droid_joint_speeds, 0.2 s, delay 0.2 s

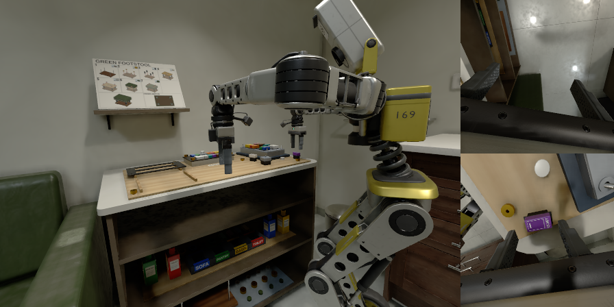R joints 74 80 -77 124 -93 89 -5, 342 -329 882, 0 0 -100, 74 -67 0, 63. L joints 100 74 -97 107 -86 92 -107, 403 364 926, 0 0 -100, -65 76 0, 110. Torso joints 356. Base. Camera 68 889 1075, 51 -84 -18, -86 -51 -4

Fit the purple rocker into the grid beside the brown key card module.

[-0.16, -0.02, -0.09, -0.04, -0.16, -0.19, 0.12, 0.43, 0.00, 0.00, 0.00, 0.00, 0.00, 0.00, 0.00, 0.00, 0.000, 0.000, 0.000, 0.00]
